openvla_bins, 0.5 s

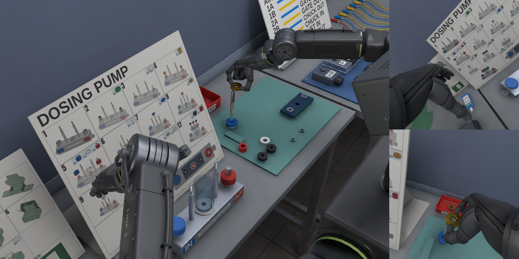R 122 -124 1310, -31 87 38, -66 -48 58, 18, tips 14 18 91, 14 59 92, 6 38 53, -8 35 47, -18 35 43. L -127 131 813, 2 75 66, 76 41 -50, 81, tips 13 10 103, 18 -89 104, 3 -90 105, -11 -90 102, -24 -88 86. Base. Camera 934, -2 -75 -66

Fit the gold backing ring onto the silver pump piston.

126 129 129 128 128 128 8 128 128 128 128 128 128 128 128 128 128 128 128 128 128 128 128 128 128 128 128 128 255 128 128 128 128 128 128 128 128 128 128 128 128 128 128 128 128 128 128
